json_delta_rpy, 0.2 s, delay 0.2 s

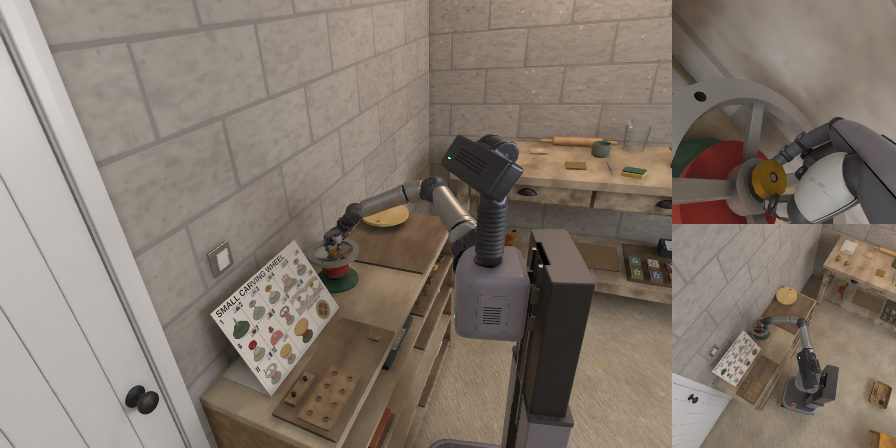R 567 -419 136, 3 3 -100, 97 -25 2, 11, tips 3 23 103, 16 57 106, 5 37 59, -8 35 52. Base. Camera 179 890 976, 24 -85 -47, -97 -21 -11

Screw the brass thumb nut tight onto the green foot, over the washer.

{"arm": {"position": {"x": 0.1, "y": 0.4, "z": 0.1}, "grip": 0.23, "thumb": {"thumb_x": 0.5, "thumb_y": -15.5, "thumb_z": 3.4}, "index": {"index_x": -2.6, "index_y": 15.5, "index_z": 3.2}}}
